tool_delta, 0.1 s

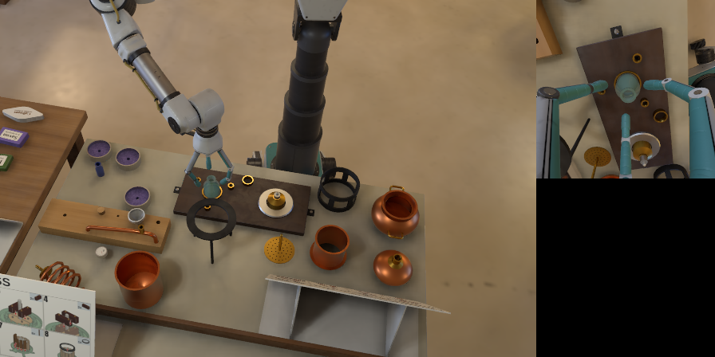R -101 1263 982, 1 100 0, 78 -1 62, 66, tips 0 -39 199, 34 20 199, -34 20 199. Base. Camera 1365, 4 79 61, 100 -6 0

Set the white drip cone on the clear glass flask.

R506458464500501506501t500500500i500500500m500500500 B500500500
